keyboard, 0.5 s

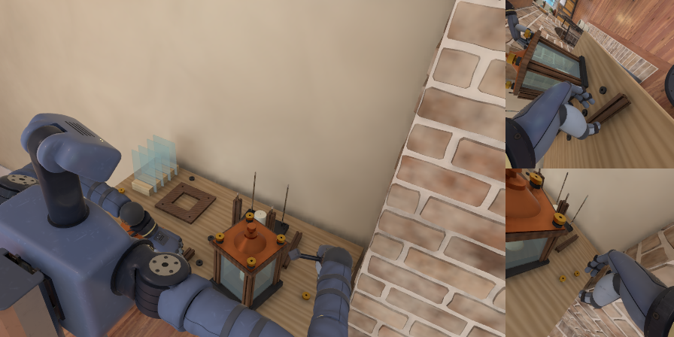R 262 951 769, 1 100 6, 19 -6 98, 38, tips 15 20 124, 24 73 126, 6 73 126, -10 40 66, -21 39 59. L -188 1096 906, 17 96 22, -87 4 50, 38, tips 15 -20 125, 24 -73 125, 6 -73 126, -10 -40 66, -21 -39 59. Base. Camera 1994, 4 61 79, 100 -7 0

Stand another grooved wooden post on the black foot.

L> a1 f8 s1
